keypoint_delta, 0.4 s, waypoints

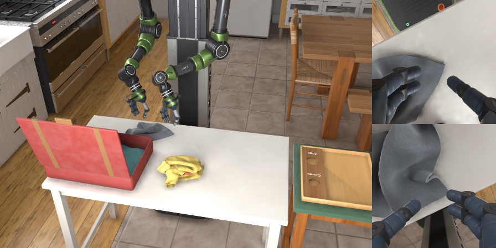R -264 1153 1810, 0 100 -2, -80 1 59, 36, tips 0 -27 146, 12 26 146, -12 26 147. L -98 1156 1743, -1 100 -1, 74 0 -68, 36, tips 0 27 145, 12 -26 147, -12 -26 146. Base. Camera 1232, -1 56 83, 100 1 0

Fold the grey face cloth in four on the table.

R512559497512500513491499494t500500500i500499500m500500500 L486556501510500505493499498t500500500i500500500m500500500 B500500500
